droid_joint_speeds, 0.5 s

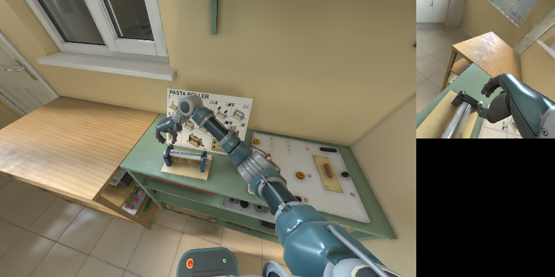R joints 54 5 -45 78 64 -79 -27, 555 152 137, -6 8 -100, 21 98 6, 29, tips 15 25 125, 23 69 125, 7 69 126, -10 40 64, -21 39 58. Torso joints 721. Base. Head -3 48. Camera 133 -6 620, 66 -4 -75, -6 -100 0

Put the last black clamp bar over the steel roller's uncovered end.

[0.13, -0.02, 0.05, 0.04, 0.05, -0.13, 0.10, 0.70, 0.000, 0.000, 0.000, 0.000, 0.000, 0.000, 0.000, 0.000, 0.000, 0.000, 0.000, 0.002, 0.000, 0.000, 0.000, 0.000, 0.000, 0.000, 0.000, 0.00, 0.00]
